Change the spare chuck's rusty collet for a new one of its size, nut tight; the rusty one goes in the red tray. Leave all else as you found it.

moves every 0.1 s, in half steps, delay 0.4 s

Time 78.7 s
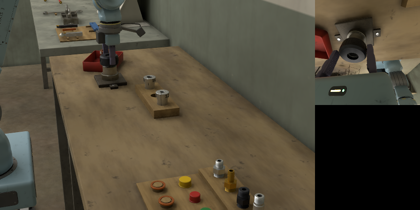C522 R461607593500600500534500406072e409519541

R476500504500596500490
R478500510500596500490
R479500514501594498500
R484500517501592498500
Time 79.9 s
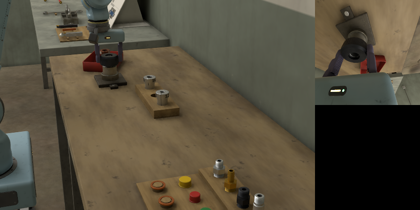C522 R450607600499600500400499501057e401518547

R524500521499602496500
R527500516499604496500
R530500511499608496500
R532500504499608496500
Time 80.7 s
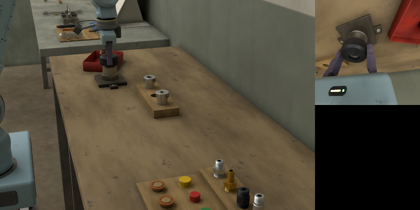C522 R457607608499600501503499600057e403521557

R521500476498614501500
R515500471498616501500
R508500469498614501500
R500500469498614501500
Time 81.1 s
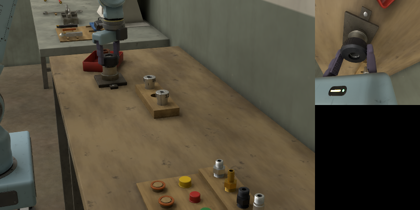C522 R463607605500600501578499563057e402523561

R494500470500612500500
R489500472500612500500e471502514
R484500477501610502500
R478500481501610502500
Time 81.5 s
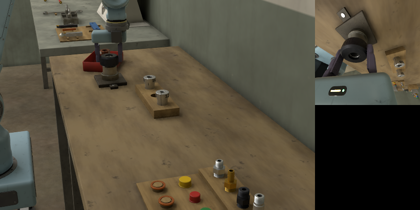C522 R465607600501600500598500481057e398523563

R474500486500610500500
R473500493500604500500
R483500498500560500500
R494500500500520500500
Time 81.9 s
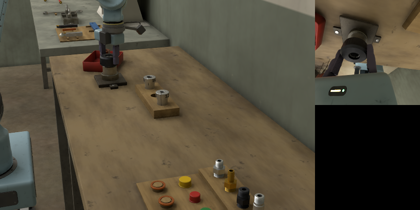C522 R462608595500600500550500414057e392524567

hold
hold
R498500501500498500515e496504507
R498500499e495506512
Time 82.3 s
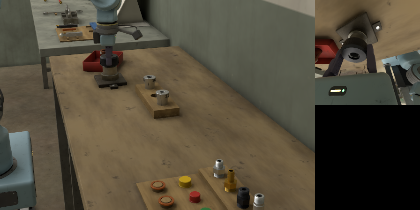C522 R458608593500600500503500400057e386524569

R499500496e494504510
R503500495500492500500e500504506
R515500496500452500500e520496491
R527500501500408500500e540492477
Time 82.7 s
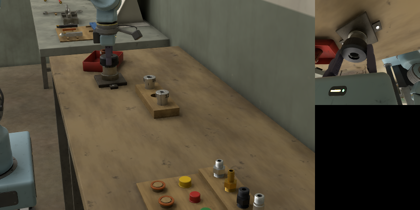C522 R458607593500600500504500400065e386525571

R532500510500390500500
R526498520500390500500
R521498524500390500500
R518500528500386500500
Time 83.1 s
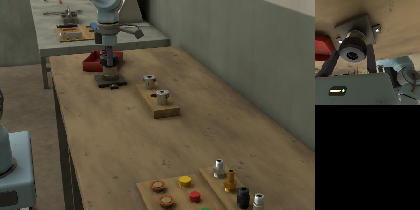C522 R461608593500600500539500408072e390524569

R511500532500384500500
R503500534500384500500
R494500533501386502500
R488500532501384502500
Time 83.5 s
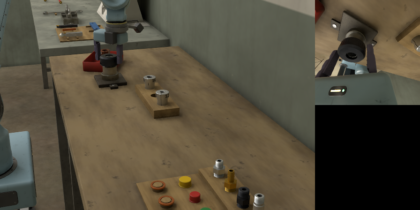C522 R466607598500600500595500469072e397524566

R482500527500388500500
R476500525500384500500
R471500516500386500500
R470500510500386500500
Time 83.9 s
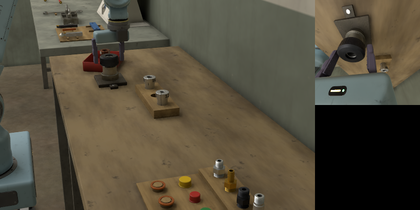C522 R465608605500600500585500553072e402524564

R468500502500386500500
R466502496498384501500
R468498490500388500500
R473500482500392500500
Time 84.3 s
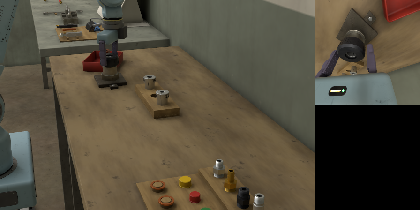C522 R459607609500600500513500599072e403523559

R477500477500392500500
R481500476500398500500
R489500474498402501500
R492500471498402501500
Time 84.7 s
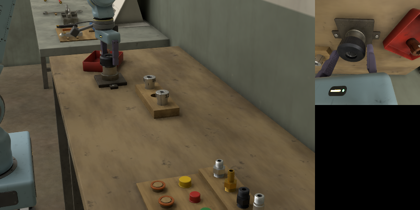C522 R452607607500600500433500574072e402520553

R499500471501404502500
R503500472501406502500
R509500473500408500500
R512500476500408500500
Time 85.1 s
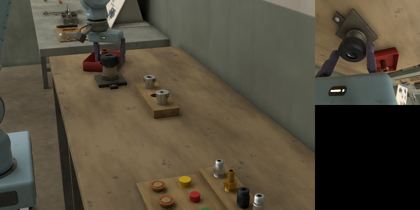C522 R449607601500600500400500506072e401518547

R517500479500408500500
R520500482498410501500
R521500486498414501500
R523500492500420500500
